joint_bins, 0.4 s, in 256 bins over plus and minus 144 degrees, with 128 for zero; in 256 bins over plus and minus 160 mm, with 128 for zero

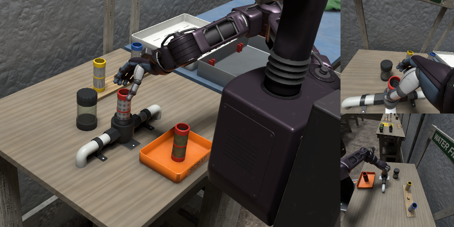R joints 100 41 -105 128 42 -68 128, 489 -24 160, 16 48 -86, 96 -29 2, 68, tips 13 -1 105, 17 79 106, 4 80 106, -11 80 102, -23 81 90. Torso joints 608. Camera -293 624 765, 57 -61 -55, -67 -73 11

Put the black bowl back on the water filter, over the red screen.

135 122 125 110 153 141 87 215 128 128 128 128 128 128 128 128 128 128 128 128 128 128 128 129
